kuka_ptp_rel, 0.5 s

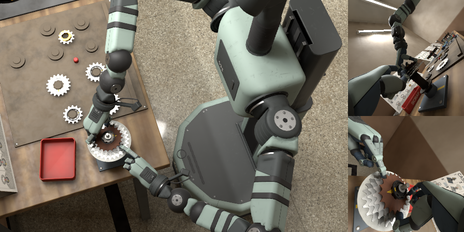R joints 122 16 60 102 41 4 -35, 520 13 955, -1 0 -100, 83 56 -1, 30, tips 12 10 91, 13 70 91, 5 37 63, -8 34 55. L joints 102 64 36 121 -35 -6 -107, 465 114 931, 42 -62 -67, -37 56 -75, 0, tips 27 -65 79, 24 -92 102, 4 -34 54, -8 -32 49. Torso joints 696. Base. Camera 509 588 2453, -13 -35 -93, -95 32 1

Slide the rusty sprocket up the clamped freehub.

R: PTP_REL {A1 0.05, A2 -0.20, A3 0.09, A4 -0.03, A5 0.08, A6 -0.01, A7 0.19}
R: GRIP(30.8)
L: SET_index({index_x 1.3, index_y -0.8, index_z -0.7})
